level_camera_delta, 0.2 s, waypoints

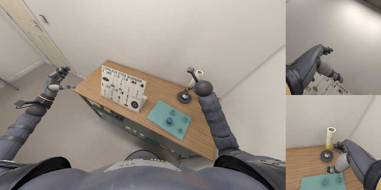R 312 506 414, -19 90 39, 86 -4 51, 69, tips 15 5 125, 21 89 126, 4 89 126, -12 89 121, -27 90 109. L -388 374 377, 90 -6 44, 42 43 -80, 96, tips 15 12 123, 21 -106 124, 4 -106 125, -13 -107 122, -28 -104 102. Camera 810, 0 82 57, 100 0 0

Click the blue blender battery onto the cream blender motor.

R470530470500501500500t500500500i500500500m500500500r500500500l500501499 L499501499500498500500
